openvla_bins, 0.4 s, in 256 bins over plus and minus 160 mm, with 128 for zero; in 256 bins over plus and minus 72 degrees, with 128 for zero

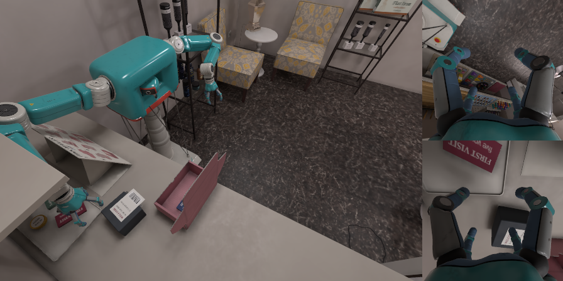R -475 256 729, -1 61 79, 95 -23 19, 99, tips 0 -57 123, 56 0 123, 0 56 123, -56 0 123. L 19 -291 1339, 21 70 68, 52 -67 53, 96, tips 0 54 123, 55 0 123, 0 -55 123, -55 0 123. Base. Camera 1696, 1 -62 -79

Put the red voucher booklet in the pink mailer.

69 143 150 128 145 150 202 128 128 128 128 128 128 128 128 128 128 128 128 128 128 128 128 128 128 194 128 128 128 128 128 128 128 128 128 128 128 128 128 128 128
